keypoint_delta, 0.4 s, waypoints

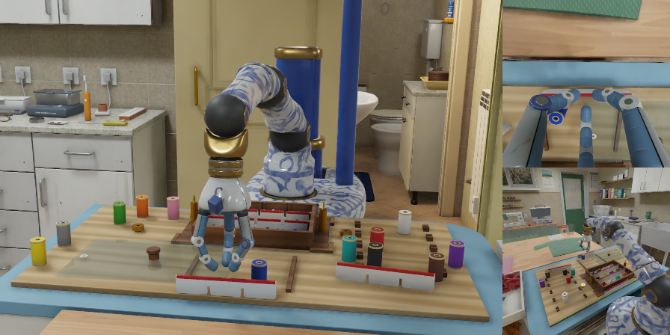R -43 424 988, -1 99 -14, -79 8 61, 23, tips 0 -19 146, 17 10 147, -17 10 147. Base. Camera 501, 0 25 97, 100 -1 0

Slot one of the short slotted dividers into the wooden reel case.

R499529493498503515507501509t500504500i497499500m504499500 B500500500
